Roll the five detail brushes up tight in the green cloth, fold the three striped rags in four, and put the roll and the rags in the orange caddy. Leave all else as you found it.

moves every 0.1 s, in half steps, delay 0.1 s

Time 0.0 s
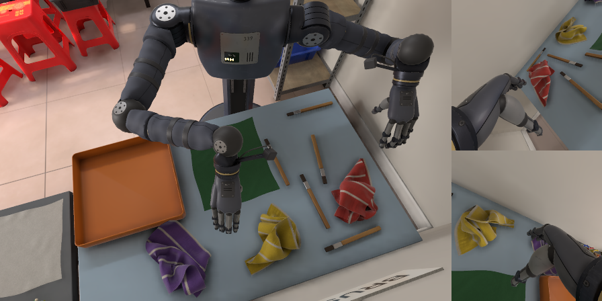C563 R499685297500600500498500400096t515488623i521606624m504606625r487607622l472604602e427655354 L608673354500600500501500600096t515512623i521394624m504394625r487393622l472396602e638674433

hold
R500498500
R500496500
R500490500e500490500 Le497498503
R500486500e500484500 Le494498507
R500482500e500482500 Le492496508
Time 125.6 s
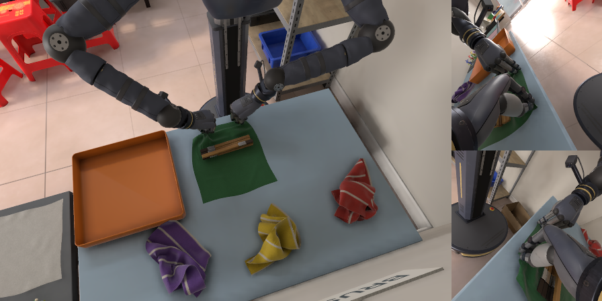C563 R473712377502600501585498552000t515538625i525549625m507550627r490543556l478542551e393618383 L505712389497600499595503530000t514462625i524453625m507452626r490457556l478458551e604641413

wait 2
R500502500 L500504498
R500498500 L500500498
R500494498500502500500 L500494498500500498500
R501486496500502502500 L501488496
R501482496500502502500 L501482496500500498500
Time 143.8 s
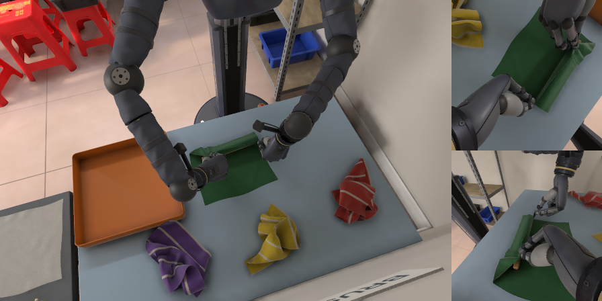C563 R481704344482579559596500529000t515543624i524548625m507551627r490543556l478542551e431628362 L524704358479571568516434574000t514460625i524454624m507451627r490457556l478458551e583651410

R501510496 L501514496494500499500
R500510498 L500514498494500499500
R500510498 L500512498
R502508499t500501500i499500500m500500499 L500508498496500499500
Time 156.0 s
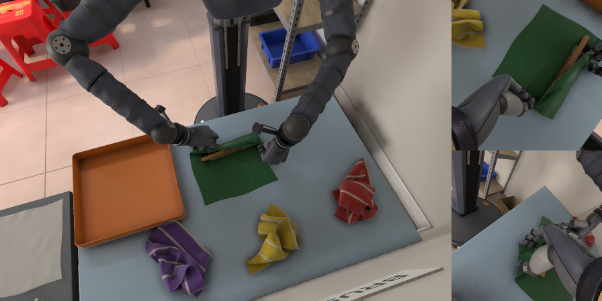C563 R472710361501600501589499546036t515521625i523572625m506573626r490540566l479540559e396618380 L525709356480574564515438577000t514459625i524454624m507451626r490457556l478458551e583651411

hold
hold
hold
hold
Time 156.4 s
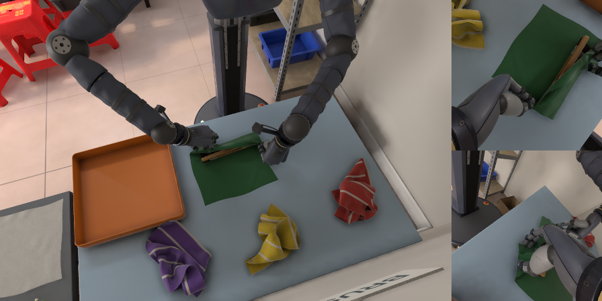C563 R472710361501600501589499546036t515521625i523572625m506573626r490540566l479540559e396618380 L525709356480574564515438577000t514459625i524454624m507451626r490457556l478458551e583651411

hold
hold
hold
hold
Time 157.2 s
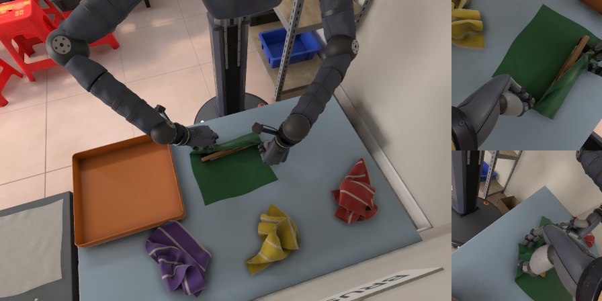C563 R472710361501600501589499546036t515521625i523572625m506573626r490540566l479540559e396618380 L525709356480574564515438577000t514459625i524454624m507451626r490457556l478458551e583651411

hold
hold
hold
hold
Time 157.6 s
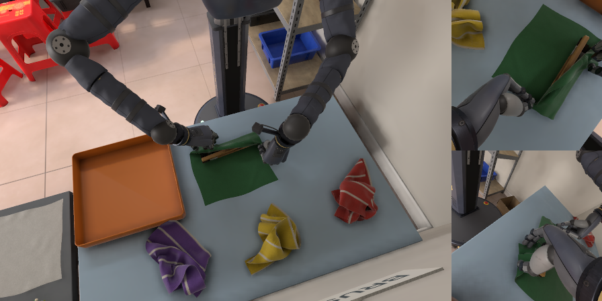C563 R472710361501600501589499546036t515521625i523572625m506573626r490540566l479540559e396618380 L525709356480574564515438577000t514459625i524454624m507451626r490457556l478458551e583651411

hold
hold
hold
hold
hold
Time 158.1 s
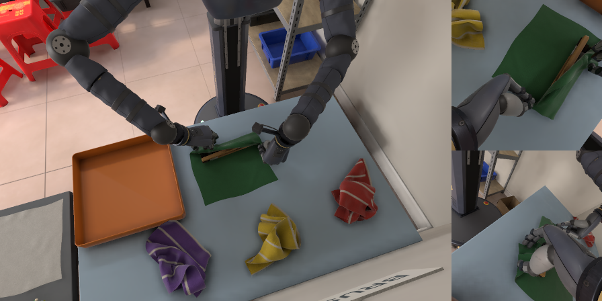C563 R472710361501600501589499546036t515521625i523572625m506573626r490540566l479540559e396618380 L525709356480574564515438577000t514459625i524454624m507451626r490457556l478458551e583651411

hold
hold
hold
hold
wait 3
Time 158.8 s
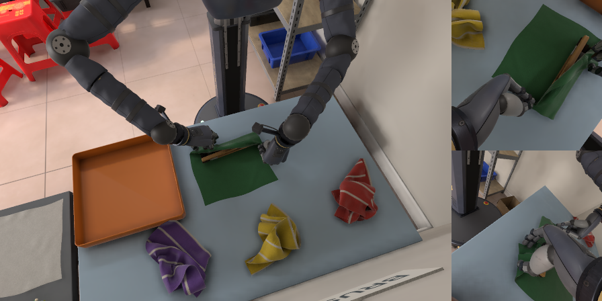C563 R472710361501600501589499546036t515521625i523572625m506573626r490540566l479540559e396618380 L525709356480574564515438577000t514459625i524454624m507451626r490457556l478458551e583651411

hold
hold
hold
hold
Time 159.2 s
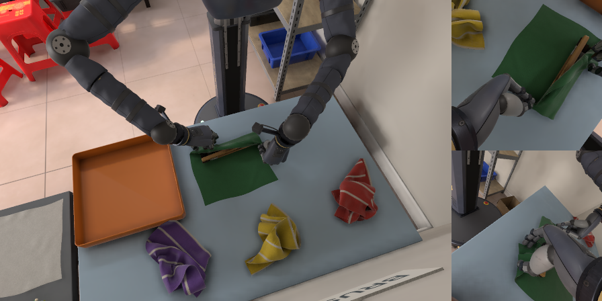C563 R472710361501600501589499546036t515521625i523572625m506573626r490540566l479540559e396618380 L525709356480574564515438577000t514459625i524454624m507451626r490457556l478458551e583651411

hold
hold
hold
hold
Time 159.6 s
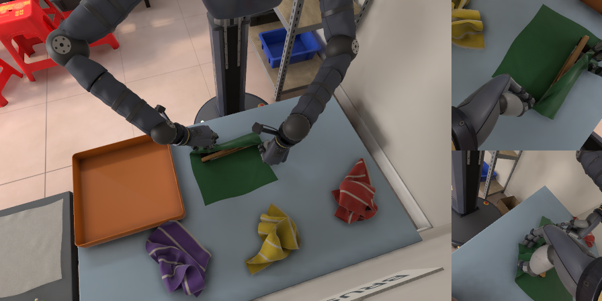C563 R472710361501600501589499546036t515521625i523572625m506573626r490540566l479540559e396618380 L525709356480574564515438577000t514459625i524454624m507451626r490457556l478458551e583651411

hold
hold
hold
hold
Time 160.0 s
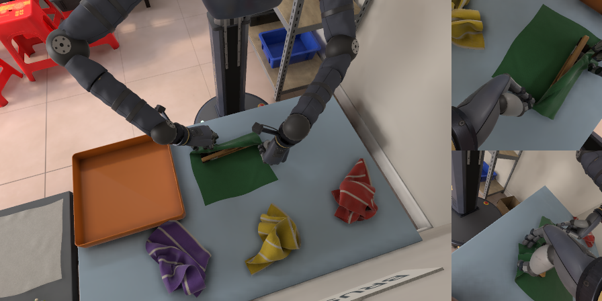C563 R472710361501600501589499546036t515521625i523572625m506573626r490540566l479540559e396618380 L525709356480574564515438577000t514459625i524454624m507451626r490457556l478458551e583651411

hold
R500502502
hold
R500502500
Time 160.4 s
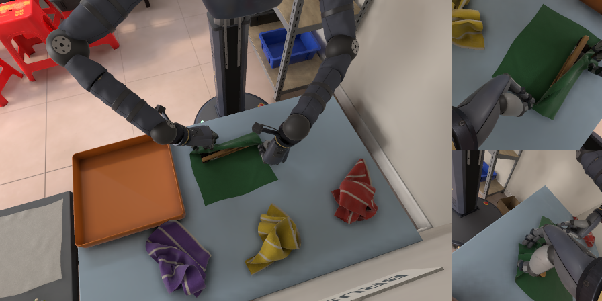C563 R471710361501600501589499546036t515521625i523572625m506573626r490540566l479540559e396618380 L525709356480574564515438577000t514459625i524454624m507451626r490457556l478458551e583651411

R500502500
R502502500500500498500
R502502500
R500502500t500502500i500498500m500497500
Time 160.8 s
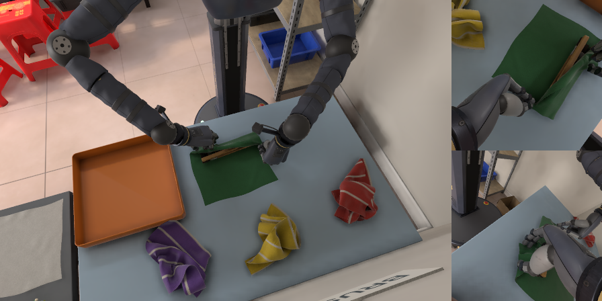C563 R472711361501600501589498546036t515521625i523572625m506573626r490540566l479540559e396619380 L525709356480574564515438577000t514459625i524454624m507451626r490457556l478458551e583651411

R500502502t500506500i500495500m500494500
Ri500495500
Rt500505500i500495500m500494500
R500502500t500505500i500495500m500494500
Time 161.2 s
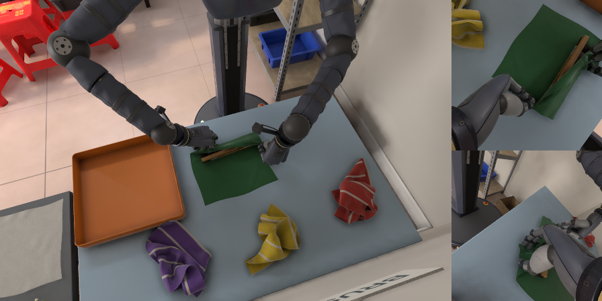C563 R472711361502600501589498546027t515526625i523568626m506568626r490540566l479540559e396619380 L525709356480574564515438577000t514459625i524454624m507451626r490457556l478458551e583651411

R500504500t500505500i500495500m500494500
Rt500505500i500494500m500494500
R500502500t500505500i500494500m500494500
R500504500t500505500i500494500m500494500
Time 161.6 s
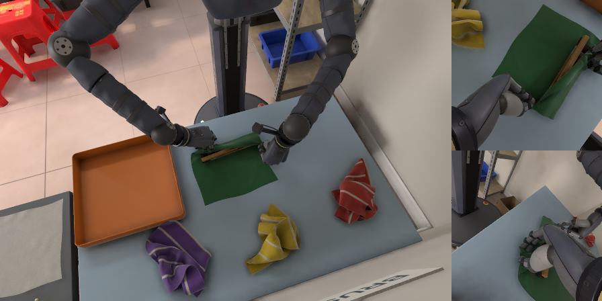C563 R472712361502600501589498546016t515531625i523562626m506561626r490540566l479540559e396619380 L525709356480574564515438577000t514459625i524454624m507451626r490457556l478458551e583651411

Rt500505500i500494500m500494500
Rt500506500i500494500m500494500
Rt500506500i500494500m500494500
Rt500507499i500494499m500494499
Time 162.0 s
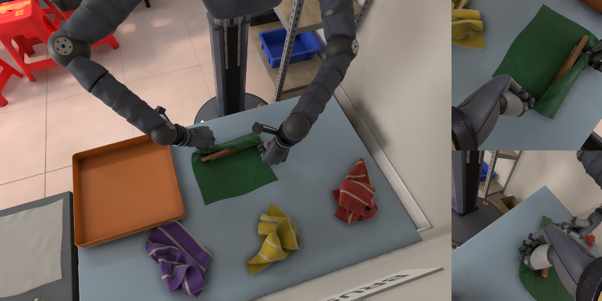C563 R472712361502600501589498546004t515536625i524555626m506554626r490540566l479540559e396619380 L525709356480574564515438577000t514459625i524454624m507451626r490457556l478458551e583651411

Rt500508499i500493498m500495499
R500502502t500508499
Rt500507498i499498499
R500504500t501512496i498496499m499494497r500501498l500500499
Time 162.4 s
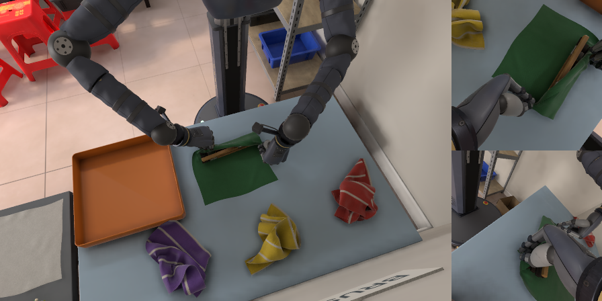C563 R472712361502600501589498546000t515538626i525550625m507550626r490540566l479540559e396619380 L525709356480574564515438577000t514459625i524454624m507451626r490457556l478458551e583651411

Rt501516494i497494498m499492496r500500497l500500497
Ri498493498
R500504502t501515495r500500497
Rr500500497l501501498
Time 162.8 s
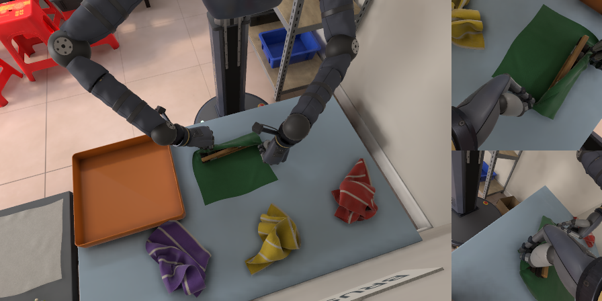C563 R472712361502600501589498546000t515538625i524550626m507550626r490540563l479540557e396619380 L525709356480574564515438577000t514459625i524454624m507451626r490457556l478458551e583651411

R500506502r500500497l501501498
Rr500500497l501501498
Rr500500497l500500498
R500504502l500500498
Rr500501497l500500498
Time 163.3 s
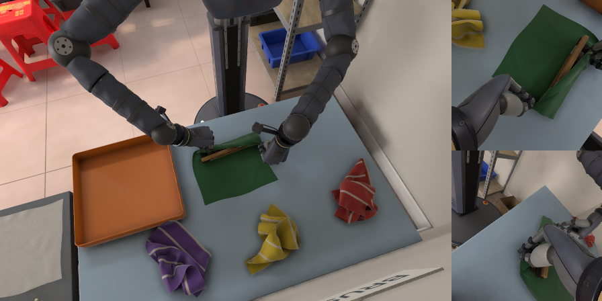C563 R472712361502600501589498546000t515538625i524550626m507550626r491540559l479541553e396619380 L525709356480574564515438577000t514459625i524454624m507451626r490457556l478458551e583651411

R499506504
Rl500501499
Rr499501499l500501499
R501504504
Rr499502499
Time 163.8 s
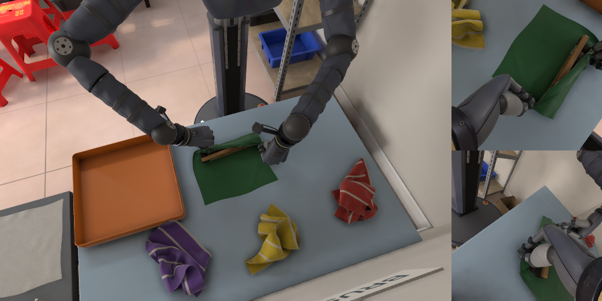C563 R472712361502600501589498546000t515538625i524550626m507550626r490541557l479542551e396619380 L525709356480574564515438577000t514459625i524454624m507451626r490457556l478458551e583651411

R499506504
R499506504
hold
R499504504
hold
R499506504
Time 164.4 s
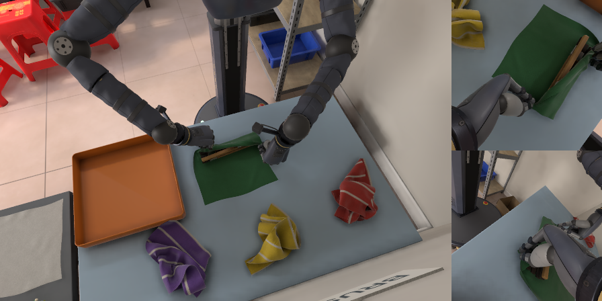C563 R472712362502600501589498546000t515538625i524550626m507550626r490543556l478542551e396619381 L525709356480574564515438577000t514459625i524454624m507451626r490457556l478458551e583651411

hold
R499504504
R499504504
R499504504
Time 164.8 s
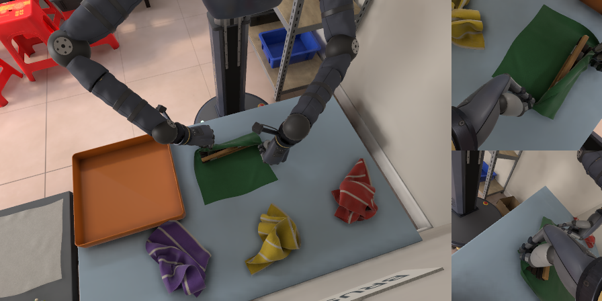C563 R472712362502600501589498546000t515538625i524550626m507550626r490543556l478542551e396619381 L525709356480574564515438577000t514459625i524454624m507451626r490457556l478458551e583651411

hold
R500506502
hold
R500504502
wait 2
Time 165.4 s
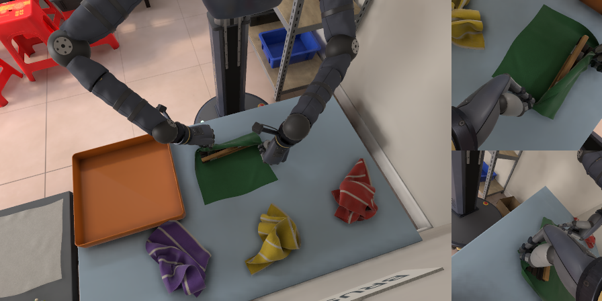C563 R472712363502600501589498546000t515538625i524550626m507550626r490543556l478542551e396619381 L525709356480574564515438577000t514459625i524454624m507451626r490457556l478458551e583651411

hold
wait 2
R498500500
R498496500
R498492500
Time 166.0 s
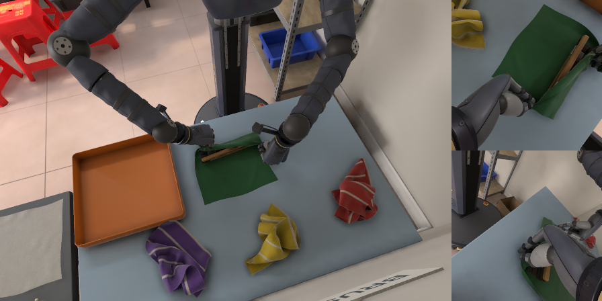C563 R472712363502600501589498546000t515538625i524550626m507550626r490543556l478542551e396619381 L525709356480574564515438577000t514459625i524454624m507451626r490457556l478458551e583651411

R500486500
R500484500
R498482500500504502500
R497482495501510502500
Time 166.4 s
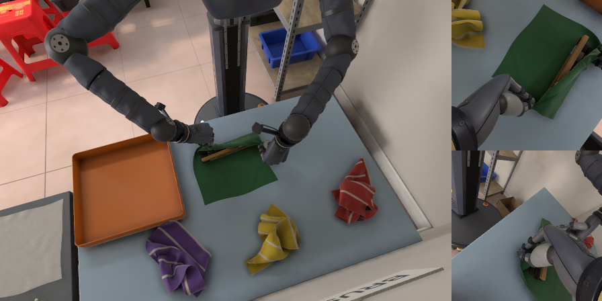C563 R472709362502600501589498546000t515538625i524550626m507550626r490543556l478542551e395618381 L525709356480574564515438577000t514459625i524454624m507451626r490457556l478458551e583651411

R496480493503518503500
R494476490505524503500
R494476490507528506500
R494476490507530506500
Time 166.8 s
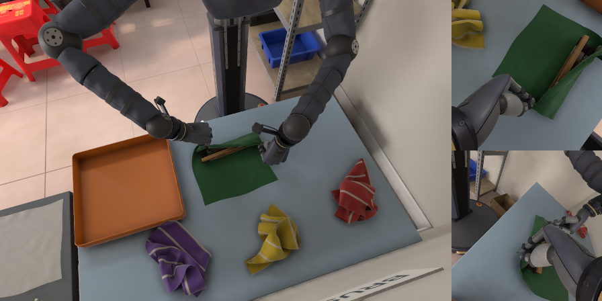C563 R471704361499600504595499532000t515538625i524550626m507550626r490543556l478542551e393615383 L525709356480574564515438577000t514459625i524454624m507451626r490457556l478458551e583651411

R494478490505528503500
R496484493503520503500
R497490495501512502500
R499496498501506502500
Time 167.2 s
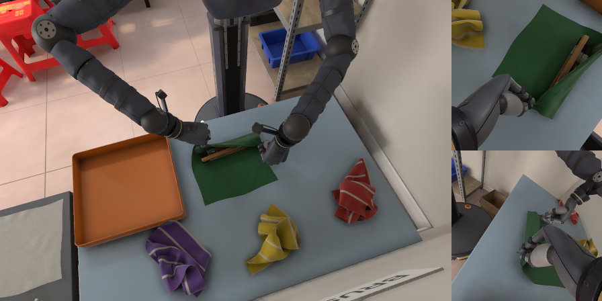C563 R469700359497600508599501515000t515538625i524550626m507550626r490543556l478542551e390612385 L525709356480574564515438577000t514459625i524454624m507451626r490457556l478458551e583651411

hold
hold
hold
R499498498502504500500
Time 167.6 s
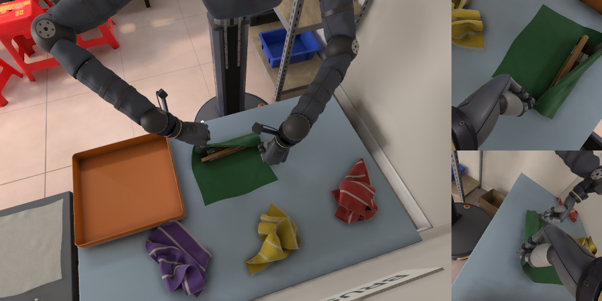C563 R469700359497600508599502513000t515538625i524550626m507550626r490543556l478542551e390612385 L525709356480574564515438577000t514459625i524454624m507451626r490457556l478458551e583651411

R499496494503508503500
R501494488507516506500
R502492482511522507500
R501490478512526509500
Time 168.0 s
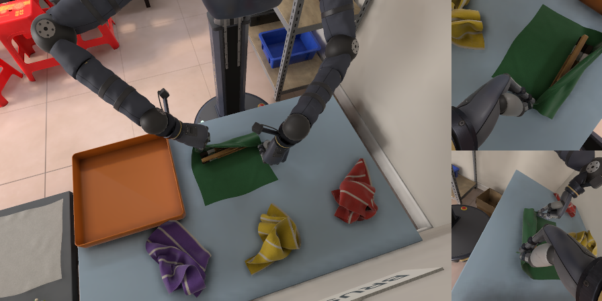C563 R469699357495599513600504505000t515538625i524550626m507550626r490543556l478542551e390611384 L524709356480574564515438577000t514459625i524454624m507451626r490457556l478458551e583651411

R502488474514530511500
R502490474516532512500
R502492472516530512500e515494481
R502496472515530514500e518492477
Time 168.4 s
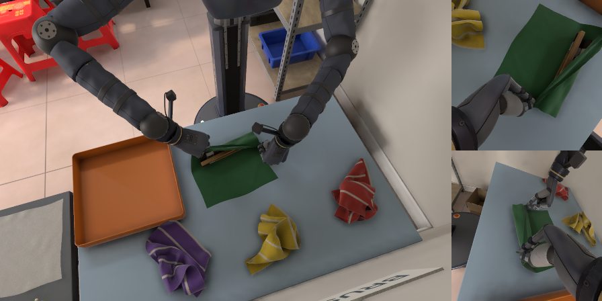C563 R470696352491596526598513484000t515538625i524550626m508550627r490543556l478542551e392611382 L524709356480574564515438577000t514459625i524454624m507451626r490457556l478458551e582651411

R503500470515530516500 L502498499
R505508470514528518500
R505512468514528520500 L502498499
R505514470514526520500t501515495 L504500499
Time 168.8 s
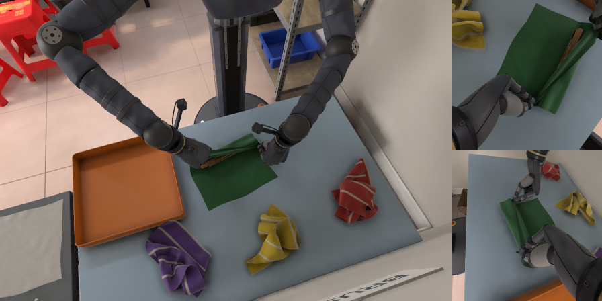C563 R471697346487591539590527466000t515539625i524550626m508551627r490543556l478542551e397611377 L524708356480574564515438577000t515459625i524454624m507451626r490457556l478458551e582651411

R504514472514526518500 L505500497
R504516474510524517500 L505500497499500498500
R501520478509520516500 L502500499497500497500
R500522482507516514500 L502504500497502497500
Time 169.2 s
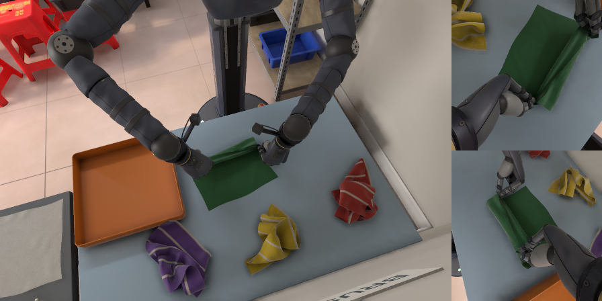C563 R472700341484585551578542453000t515539625i524550626m508551627r490543556l478542551e404612371 L525708355480575563515439578000t515459625i525453625m507451627r490457556l478458551e582651411

R502524484503514513500 L504506501496502499500
R501524486503514513500 L504504499494500499500
R501522486503514513500 L506504499495500497500
R501520488502512511500 L506504499497500497500
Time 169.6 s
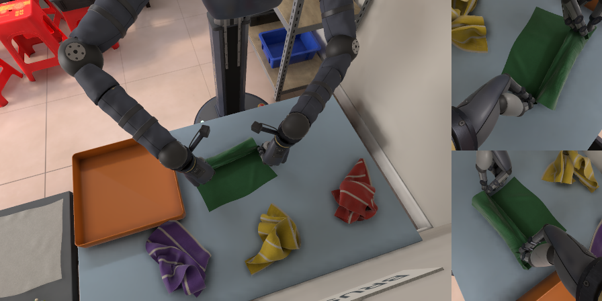C563 R473705338483581556568551447000t515539625i524550626m508551627r490543556l478542551e410614367 L524709354481578560515442580000t515460625i525452625m507451627r490457556l478458551e583651411

R498520491502508509500
R495516495503506507500 L504504501499500498500
R495510497
hold
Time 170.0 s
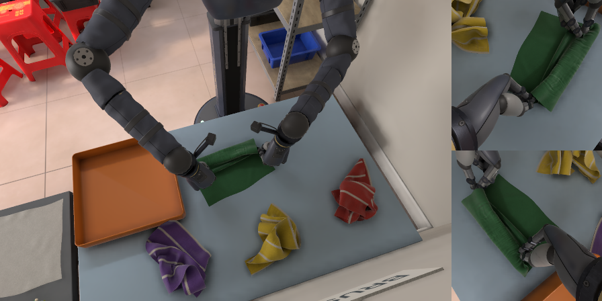C563 R474708336482579559562556444000t515539625i524550626m508551627r490543556l478542551e414616365 L525709354482579559514443581000t516460625i525452625m507451627r490457556l478458551e583652412

hold
hold
hold
hold
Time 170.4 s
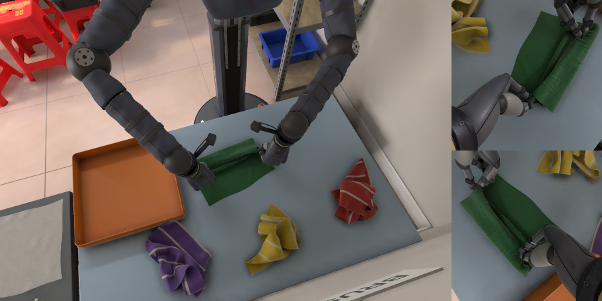C563 R474708336482579559562556444000t515539625i524550626m508551627r490543556l478542551e414616365 L525709354482579559514443581000t516460625i525452625m507451627r490457556l478458551e583652412

hold
hold
hold
hold
hold
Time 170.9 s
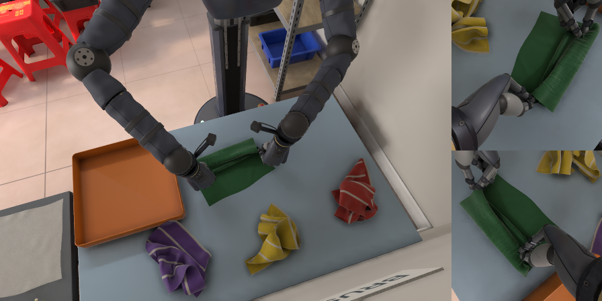C563 R474708336482579559562556444000t515539625i524550626m508551627r490543556l478542551e414616365 L525709354482579559514443581000t516460625i525452625m507451627r490457556l478458551e583652412

hold
hold
hold
hold
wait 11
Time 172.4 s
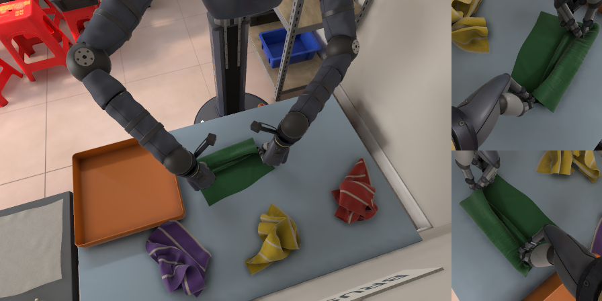C563 R474708336482579559562556444000t515539625i524550626m508551627r490543556l478542551e414616365 L525709354482579559514443581000t516460625i525452625m507451627r490457556l478458551e583652412

hold
hold
hold
hold
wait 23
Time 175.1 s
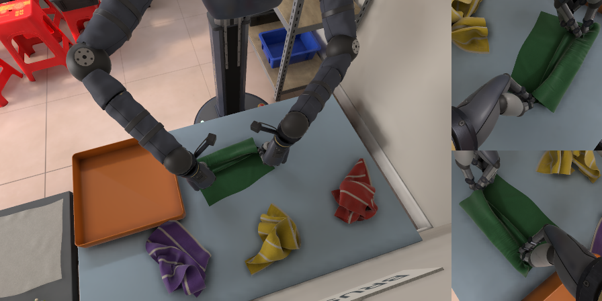C563 R474708336482579559562556444000t515539625i524550626m508551627r490543556l478542551e414616365 L525709354482579559514443581000t516460625i525452625m507451627r490457556l478458551e583652412

hold
hold
hold
hold
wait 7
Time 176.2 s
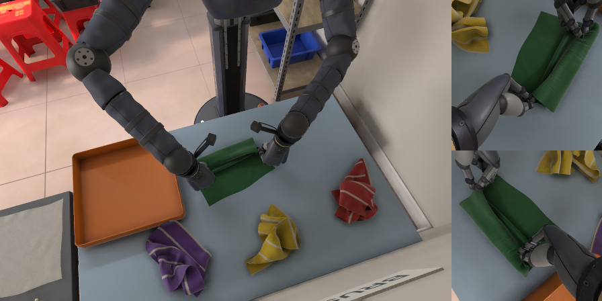C563 R474708336482579559562556444000t515539625i524550626m508551627r490543556l478542551e414616365 L525709354482579559514443581000t516460625i525451625m507451627r490457556l478458551e583652412

hold
hold
hold
hold
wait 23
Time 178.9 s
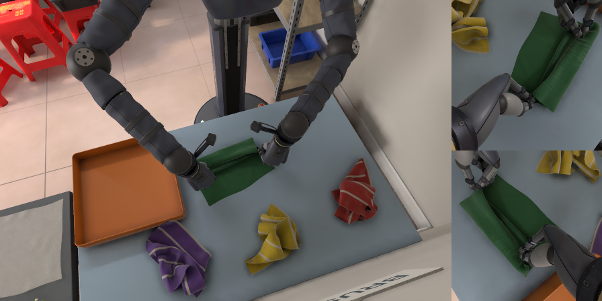C563 R474708336482579559562556444000t515539625i524550626m508551627r490543556l478542551e414616365 L525709354482579559514443581000t516460625i525452625m507451627r490457556l478458551e583652412

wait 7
R500500500500500500500
hold
hold
hold
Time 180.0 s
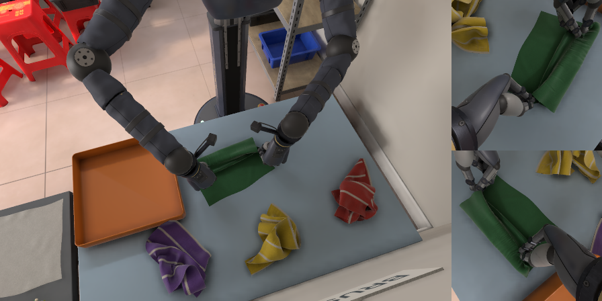C563 R474708336482579559562556444000t515539625i524550626m508551627r490543556l478542551e414616365 L525709354482579559514443581000t516460625i525451625m507451627r490457556l478458551e583652412

hold
R494502501t501509497i499499499m498497497r500500502l500500501
R492502500t500497499i500509501m499508499r500498506l501499504
Rt500488499i501514500m499516498r500498505l501498507
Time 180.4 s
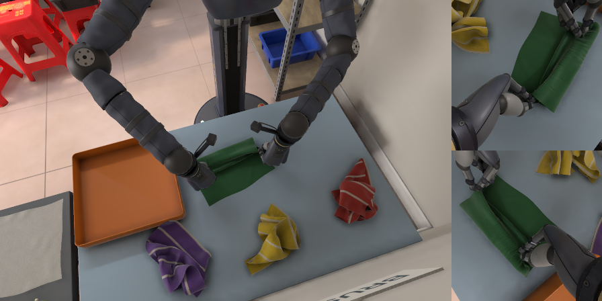C563 R474708336482579559562556444000t514539625i524550626m507552627r490543557l478542552e414616365 L525709354482579559514443581000t516460625i525451625m507451627r490457556l478458551e583652412

Rt501485499i501519499m499515498r500498507l500499504
R498502501i500515498m499512499
Rt500494500i499508499m499504500r500500504l500500502
Rt500499500r500500502
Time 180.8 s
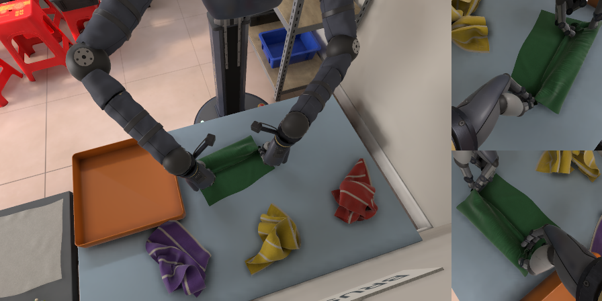C563 R473708336482579559562556444028t515526624i524568625m506569625r490540564l478540557e414616365 L525709354482579559514443581000t516460625i525452625m507451626r490457556l478458551e583652412

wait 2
Rl500499501
R502498500
R502496500
hold
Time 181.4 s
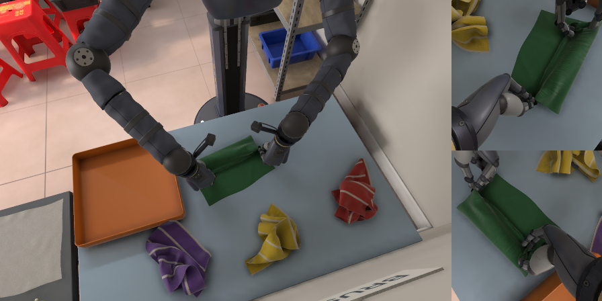C563 R473708336482579559562556444028t515525624i523568625m506568625r490540566l478539559e414616365 L525709354482579559514443581000t516460625i525452625m507451626r490457556l478458551e583652412

Rl501500500
R502498500
R502496500t500496500i500504500m500504500
R500494500496500501500t500494500i500506500m500506500
R500490500494502501500
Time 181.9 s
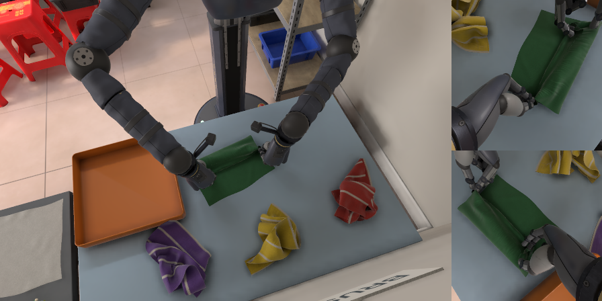C563 R473707336482579559562556444029t515525624i523569625m506569625r490540566l479539559e414616365 L525709354482579559514443581000t516460625i525452625m507451626r490457556l478458551e583652412

R498484500490504500500
R497478497486504499500t500497500i500503500m500503500
R493474496482504498500t500489500i500510500m500510500
R488470499479502495500
